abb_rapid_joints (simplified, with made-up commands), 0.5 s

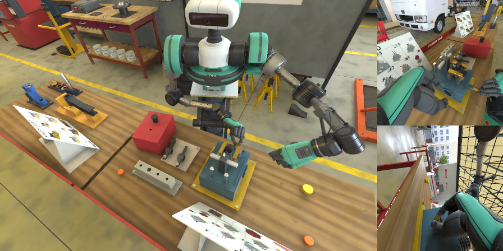R joints 2 13 -64 116 -48 -38 6, 340 148 869, 81 6 -59, 24 87 43, 3, tips 20 33 124, 17 57 124, 7 45 62, -10 43 56, -22 42 50. L joints 66 46 -37 65 107 -103 -30, 502 275 1042, -47 -27 -84, -51 86 0, 12, tips 15 -28 124, 15 -66 126, 6 -43 74, -10 -40 66, -22 -39 60. Torso joints 276. Base. Camera 938 73 1647, -66 -19 -73, -17 98 -10
T_ROB_R: MoveAbsJ [1.6,12.7,-64.2,115.9,-47.8,-38.4,5.6], v10, fine, tool0;
T_ROB_R: g_MoveTo 2.8;
T_ROB_R: Set_thumb [20.5,33.2,123.8];
T_ROB_R: Set_index [16.9,56.7,124.2];
T_ROB_R: Set_middle [6.6,45.3,62.5];
T_ROB_R: Set_ring [-9.9,43.1,55.9];
T_ROB_R: Set_little [-22.0,42.1,50.5];
T_ROB_L: MoveAbsJ [66.5,46.4,-37.2,64.6,107.1,-102.7,-30.4], v10, fine, tool0;
T_ROB_L: g_MoveTo 12.1;
T_ROB_L: Set_thumb [15.1,-27.8,124.0];
T_ROB_L: Set_index [14.9,-66.4,125.5];
T_ROB_L: Set_middle [6.1,-43.3,73.7];
T_ROB_L: Set_ring [-10.0,-40.2,66.2];
T_ROB_L: Set_little [-21.6,-38.8,59.9];
Set_torso [276.2];
Set_base [0.0,0.0,0.0];

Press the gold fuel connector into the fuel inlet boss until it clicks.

T_ROB_R: MoveAbsJ [0.9,12.5,-64.1,115.8,-49.4,-38.6,5.9], v10, fine, tool0;
T_ROB_R: g_MoveTo 0.0;
T_ROB_R: Set_thumb [16.9,50.1,117.5];
T_ROB_R: Set_index [18.9,41.5,118.4];
T_ROB_R: Set_middle [6.6,45.5,63.1];
T_ROB_R: Set_ring [-10.0,43.3,55.8];
T_ROB_R: Set_little [-21.6,42.1,50.4];
T_ROB_L: MoveAbsJ [66.6,46.2,-37.3,64.4,107.0,-102.7,-30.4], v10, fine, tool0;
T_ROB_L: g_MoveTo 11.7;
T_ROB_L: Set_thumb [15.2,-27.5,124.1];
T_ROB_L: Set_index [14.6,-66.2,125.5];
T_ROB_L: Set_middle [6.0,-43.4,74.0];
T_ROB_L: Set_ring [-10.1,-40.3,65.6];
T_ROB_L: Set_little [-21.3,-38.8,60.0];
Set_base [0.5,-0.1,0.0];
